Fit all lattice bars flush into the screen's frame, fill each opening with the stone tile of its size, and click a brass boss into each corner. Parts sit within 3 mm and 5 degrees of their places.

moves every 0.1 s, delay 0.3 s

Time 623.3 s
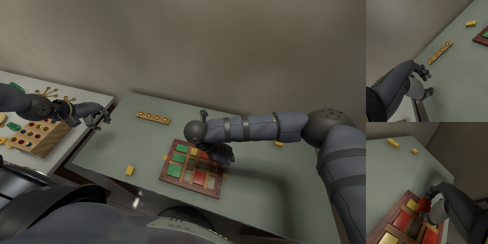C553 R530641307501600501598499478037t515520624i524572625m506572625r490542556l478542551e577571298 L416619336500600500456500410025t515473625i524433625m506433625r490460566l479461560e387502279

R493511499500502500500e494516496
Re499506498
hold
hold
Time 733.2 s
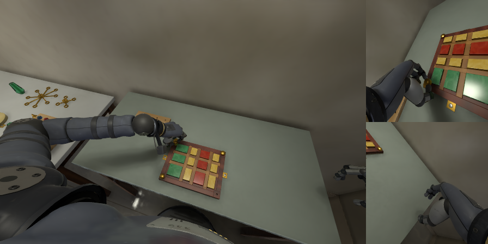C553 R627619275500600500493500600054t515512624i524581626m506581626r490540566l479539559e624546176 L495645324500600500409500458009t518470607i518438608m506455563r490458556l478459551e393588304

L538499454500520500500
L538500454499520500500e542516515
L537501455499520500500
L536501457500519500500
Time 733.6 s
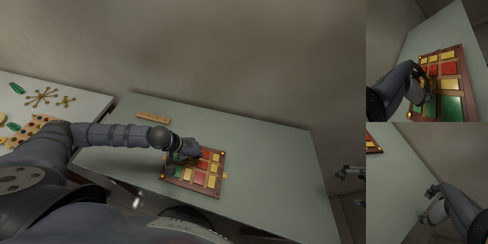C553 R627619275500600500493500600054t515512624i524581626m506581626r490540566l479539559e624546176 L511645304500600501401500487009t518470607i518438608m506455563r490458556l478459551e408597309

L532503461500517500500
L527505467500515500500
L519511476500512499500
L512515486499508499500
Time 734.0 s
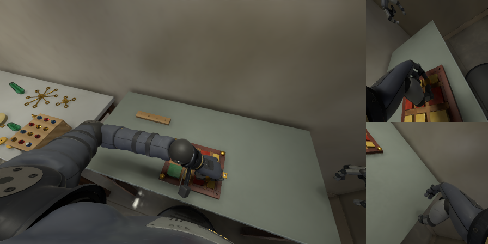C553 R627619275500600500493500600054t515512624i524581626m506581626r490540566l479539559e624546176 L527646285499600501401499516009t518470607i518438608m506455563r490457556l478459551e427604314

L505511494499504500500
hold
hold
hold
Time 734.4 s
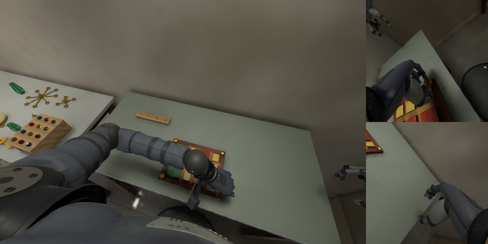C553 R627619275500600500493500600054t515512624i524581626m506581626r490540566l479539559e624546176 L533651278500600500404500529009t518470607i518438608m506455563r490457556l478459551e436606313

L500501500500499499500
L499503500
L499504500
L500504500
L500503500
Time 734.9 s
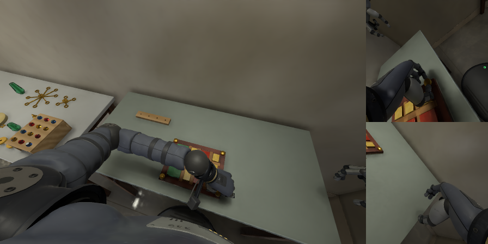C553 R627619275500600500493500600054t515512624i524581626m506581626r490540566l479539559e624546176 L533651278500600500404500528009t518470607i518438608m506455563r490457556l478459551e435607313

L500503500
L500503500
L500503500
L500502500
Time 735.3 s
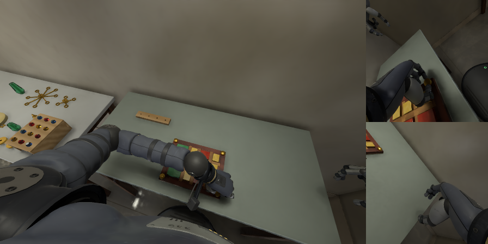C553 R627619275500600500493500600054t515512624i524581626m506581626r490540566l479539559e624546176 L533653278500600500404500528009t518470607i518438608m506455563r490457556l478459551e435607312

hold
hold
L500501500t499497499i501506497
L500503500t500499499i501502499
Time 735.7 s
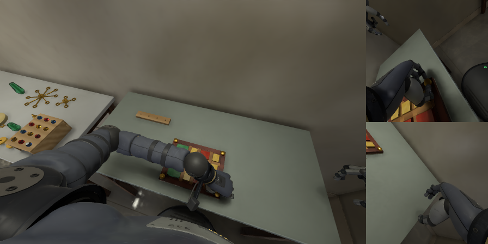C553 R627619275500600500493500600054t515512624i524581626m506581626r490540566l479539559e624546176 L533654278500600500404500528009t518470607i518438608m506455563r490457556l478459551e435608312

Lt500501500i500499500
L500499500t500502500i500498500
L500493500t500504500i499497500
L501489500t499504500i499496500
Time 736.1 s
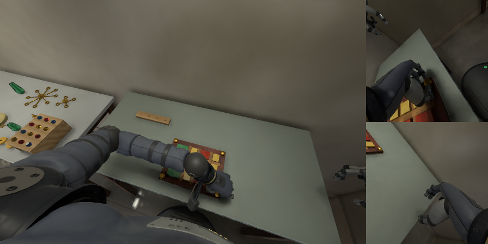C553 R627619275500600500493500600054t515512624i524581626m506581626r490540566l479539559e624546176 L533655278500600500404500528009t518470607i518438609m506455563r490457556l478459551e435608312

L504490499t500502500m500501504r500501502l500500502
L508494498i500498499m500500506r500502506l500501503
L510498497m500500506l501502506
L510502497m500500506r500501503
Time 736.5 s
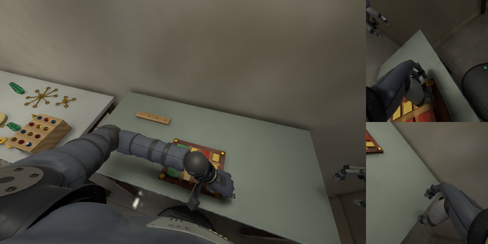C553 R627619275500600500493500600054t515512624i524581626m506581626r490540566l479539559e624546176 L534651278501600500404501528016t517474607i517433609m506455564r490458557l478459551e436607313

L506507498m500501505r500500502l500500503
L502512499m500501504r500500502l500500502
L500513500l500500502
L499515500t499500501r500500502
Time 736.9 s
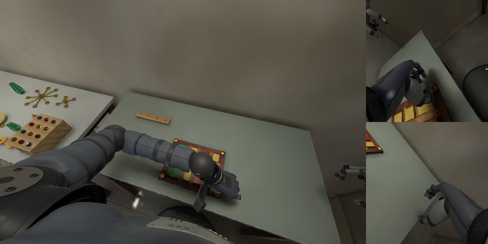C553 R627619275500600500493500600054t515512624i524581626m506581626r490540566l479539559e624546176 L537652277500600500404500528015t518474607i517432608m506456572r490459562l479460557e440608312

L500515500r500500502
L501513500
L502506500t500501505
L502499500t500502505
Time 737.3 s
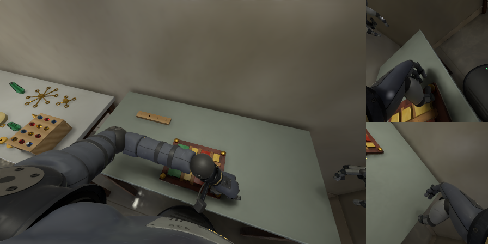C553 R628618275500600500493500600054t515512624i524581626m506581626r490540566l479539559e625546176 L538654277501600500404501528013t517473603i517432608m506457574r490459565l479460559e441609312

L501494500t500502505
L498492501
L493493502
L490497503t500499499
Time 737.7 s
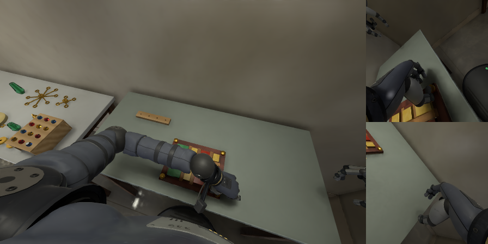C553 R627619275500600500493500600054t515512624i524581626m506581626r490540566l479539559e624546176 L537653277500600500404500528015t517474607i517432608m506457574r490459565l479460559e440609312

L490501503t500499498
L491503503
L495507501
L498510500
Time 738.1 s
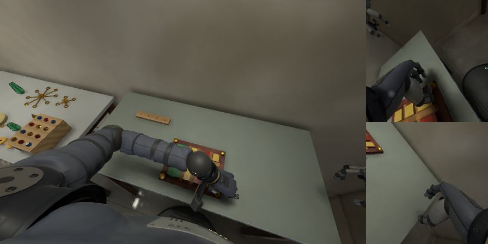C553 R627619275500600500493500600054t515512624i524581626m506581626r490540566l479539559e624546176 L534651278501600500404501528015t517474607i517432608m506457574r490459565l479460559e436607312

L500508500
L500505500
Lr500500501
L500501500
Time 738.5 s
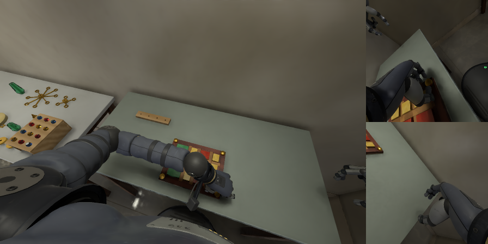C553 R627619275500600500493500600054t515512624i524581626m506581626r490540566l479539559e624546176 L533654278500600500404500528014t517474606i517432608m506457574r490459565l479460559e434608311

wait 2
Lt500496500i500504500
Lt500495500i500505500
Li501505500
Li501505500
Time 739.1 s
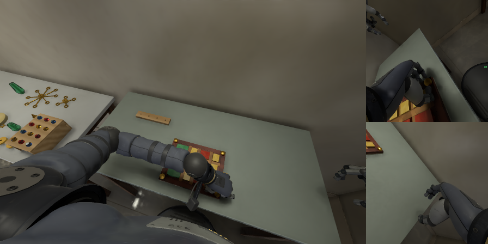C553 R627619275500600500493500600054t515512624i524581626m506581626r490540566l479539559e624546176 L533655278500600500404500528014t517474606i517432608m506457574r490459566l479460559e434608311

Lt500502499i500501499
Lt500499498i500503498m500500499r500500498l500500499
Lt501496497i501506496m500500497r500500497l500500497
Lt501495498l501500497
Lt501497500i501505499m500500497r500500497
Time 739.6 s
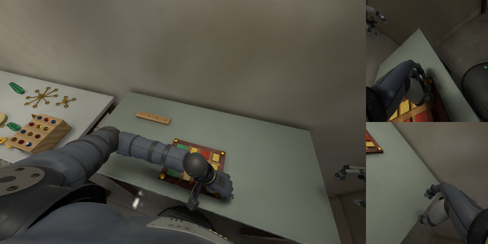C553 R627619275500600500493500600054t515512624i524581626m506581626r490540566l479539559e624546176 L533655278500600500404500528009t517471606i518437608m506457574r490459566l479460559e434608311

Lt501497499m500500497r500500497l501499498
Lt501496499i501506498m500500497l500500498
Lm500500497r500500497l500500498
hold
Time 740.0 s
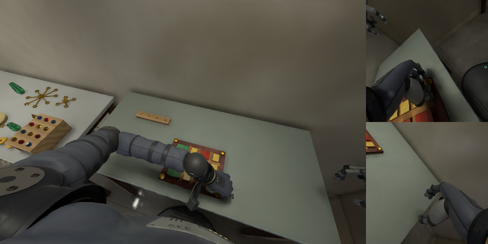C553 R627619275500600500493500600054t515512624i524581626m506581626r490540566l479539559e624546176 L533655278500600500404500528008t517469606i518437608m506456570r491460562l479460556e434608311

Lm500500497r499499498l500499498
hold
L499500500
L499499500m500499499r500499498
hold
